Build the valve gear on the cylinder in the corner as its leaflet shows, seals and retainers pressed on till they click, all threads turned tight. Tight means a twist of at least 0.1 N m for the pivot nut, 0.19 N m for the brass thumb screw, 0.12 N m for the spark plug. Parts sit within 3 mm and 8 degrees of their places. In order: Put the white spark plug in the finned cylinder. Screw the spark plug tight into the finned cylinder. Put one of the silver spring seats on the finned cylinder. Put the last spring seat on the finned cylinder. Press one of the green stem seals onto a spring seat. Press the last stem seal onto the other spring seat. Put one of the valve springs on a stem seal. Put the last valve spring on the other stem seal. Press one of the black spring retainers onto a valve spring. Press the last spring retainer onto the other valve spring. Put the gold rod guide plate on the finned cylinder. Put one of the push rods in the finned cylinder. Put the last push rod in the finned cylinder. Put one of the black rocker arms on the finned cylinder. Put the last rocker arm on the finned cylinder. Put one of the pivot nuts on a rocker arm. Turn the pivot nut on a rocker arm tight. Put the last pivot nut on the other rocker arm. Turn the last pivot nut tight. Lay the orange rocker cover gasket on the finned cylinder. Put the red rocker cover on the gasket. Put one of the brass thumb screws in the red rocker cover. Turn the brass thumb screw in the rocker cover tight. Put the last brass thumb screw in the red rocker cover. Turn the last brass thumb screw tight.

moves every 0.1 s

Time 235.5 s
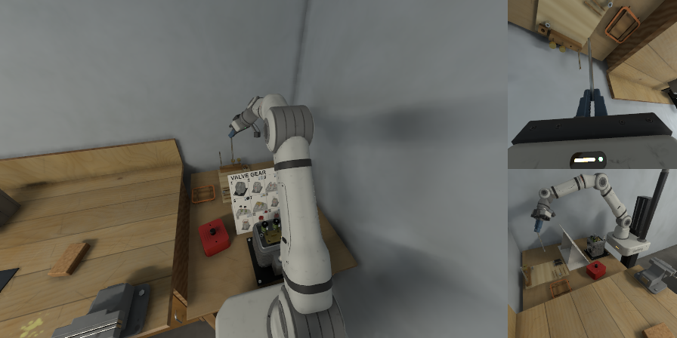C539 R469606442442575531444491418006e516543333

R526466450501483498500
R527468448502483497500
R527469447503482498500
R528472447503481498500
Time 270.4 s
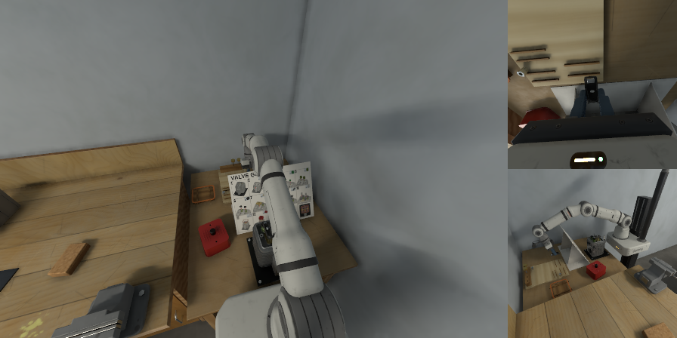C539 R496668428508594467597500523021e508587361

R500435502506499501500
R501434500506499501500
R502435496506499501500
R503436491506500501500
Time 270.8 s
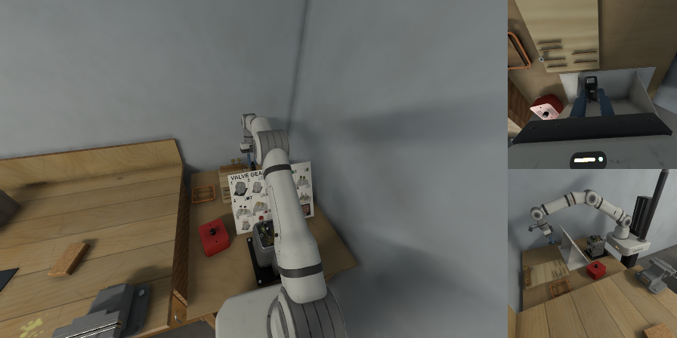C539 R497641427507597476597499525021e510569353

R506439482505500501500
R509443472503499501500
R512453460501499500500
R514463450498500499500
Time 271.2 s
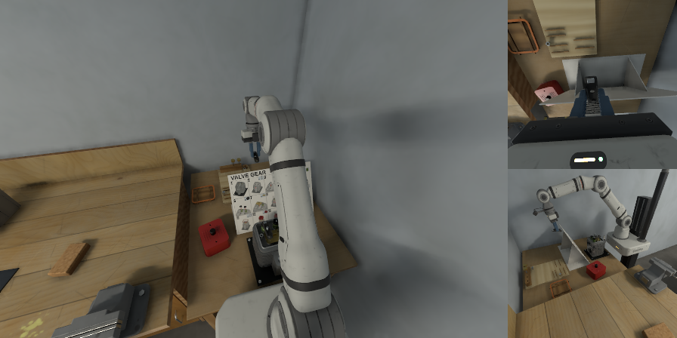C539 R500621416506598480597499525021e513548338

R517476442496500499500
R518486439495500499500
R518496437494500499500
R517503436494500498500
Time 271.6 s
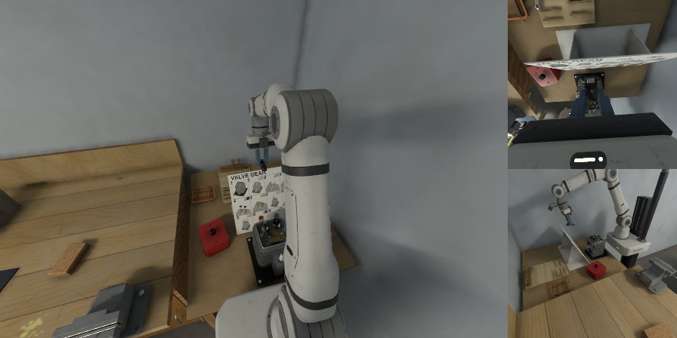C539 R508614388508596474597499525021e517533318

R517510437494500498500
R517514438494501499500
R517519439495501499500
R517522440495500499500
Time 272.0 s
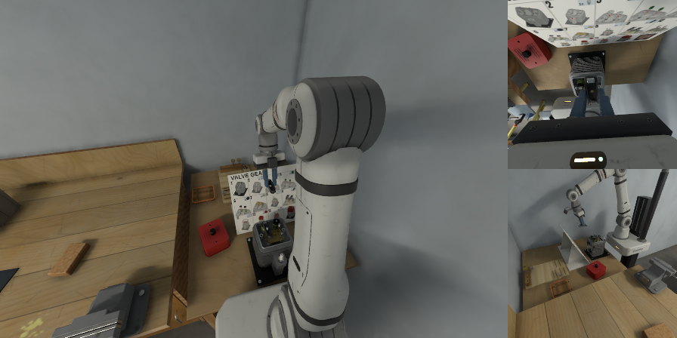C539 R514621362509594468597499525021e520525301

R517525441496500500500
R516527445497501500500
R513527454
R509524465
